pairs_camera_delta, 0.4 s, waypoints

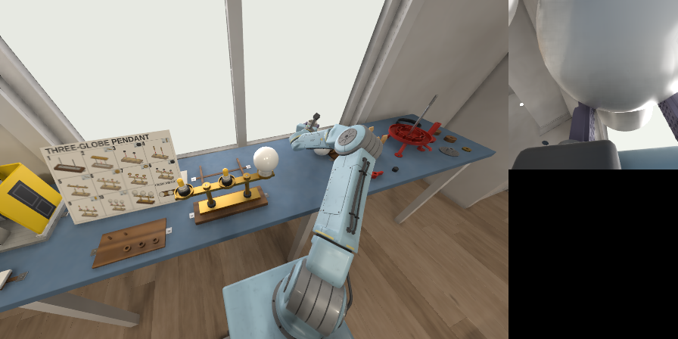R 336 -233 925, 63 -52 58, -78 -38 50, 51. Base. Camera 1477, 0 -72 -69

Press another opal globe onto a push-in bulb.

position x=+0 y=-117 z=-113 rotation rx=+0.1 ry=-0.1 rz=+0.1 grip=-19 | base forward=+0 left=+0 turn_left=+0.0
